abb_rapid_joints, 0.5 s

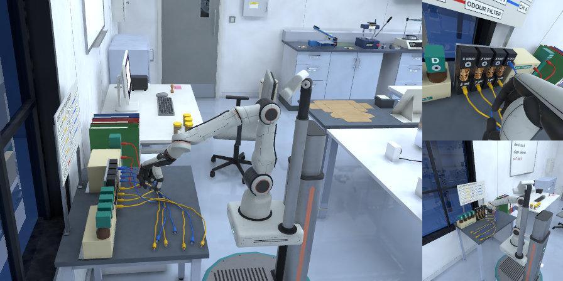R joints -8 -8 122 -44 45 67, 585 23 111, 15 20 -97, 71 -70 -4, 5, tips 24 48 154, 25 86 157, 9 62 105, -14 57 94, -30 56 85. Torso joints 347. Base. Camera 560 1735 1109, -14 -91 -40, -99 13 4
MoveAbsJ [-7.7,-8.1,121.8,-44.2,44.9,66.6], vmax, fine, tool0;
g_MoveTo 5.2;
Set_thumb [24.0,47.5,154.5];
Set_index [25.0,86.1,156.7];
Set_middle [9.2,62.0,104.9];
Set_ring [-13.9,56.9,93.5];
Set_little [-30.4,55.5,84.8];
Set_torso [347.2];
Set_base [0.0,0.0,0.0];

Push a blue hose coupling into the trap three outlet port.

MoveAbsJ [-7.9,-13.7,130.4,-22.6,33.5,38.2], vmax, fine, tool0;
g_MoveTo 5.3;
Set_thumb [24.2,47.6,154.5];
Set_index [24.8,86.4,156.5];
Set_middle [9.1,62.2,105.3];
Set_ring [-14.0,57.6,93.2];
Set_little [-30.1,55.6,85.0];
Set_base [0.2,0.0,0.0];
